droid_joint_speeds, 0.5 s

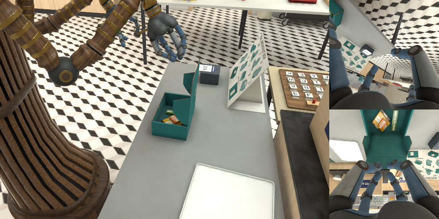R joints -17 22 -12 111 -15 -110 -11, 693 -30 360, 46 -11 -88, 77 55 34, 26, tips 0 -20 179, 23 0 179, 0 26 179, -25 0 179. L joints 0 -23 30 141 22 -87 -26, 447 421 273, 55 5 -83, -83 13 -54, 61, tips 0 41 179, 146 0 157, 0 -40 179, -146 0 158. Torso joints 564. Base. Camera 663 -1034 841, -1 80 -60, 100 2 0

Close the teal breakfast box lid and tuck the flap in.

[0.07, 0.21, 0.09, -0.31, 0.16, 0.01, -0.09, 0.95, 0.000, 0.015, 0.000, -0.016, 0.000, 0.001, 0.000, -0.015, 0.000, 0.013, 0.000, 0.001, 0.00, 0.00, 0.00, 0.00, 0.00, 0.00, 0.00, 0.69, 0.000, 0.000, 0.000, 0.000, 0.000, 0.000, 0.000, 0.000, 0.000, 0.000, 0.000, 0.000, 0.000, 0.000, 0.000, 0.000]
